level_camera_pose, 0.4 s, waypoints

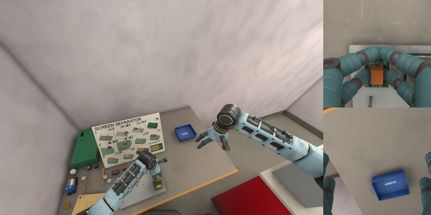R 258 525 282, 0 100 0, -100 0 0, 112, tips 19 -66 131, 19 66 131, -19 66 131, -19 -66 131. L -28 755 222, 19 98 6, 31 0 -95, 0, tips 19 8 128, 19 -4 126, -19 -16 132, -19 17 131. Base. Head 0 43. Camera 791, 0 68 73, 100 0 0
R564631321500600500400500500112t500500500i500500500m500500500r500500500 L493689306519598506531500405000t500500500i500500500m500500500r500500500 B500500500 E500500

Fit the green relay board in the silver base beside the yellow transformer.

L492689305t500495497i500508496m500523489r500477489
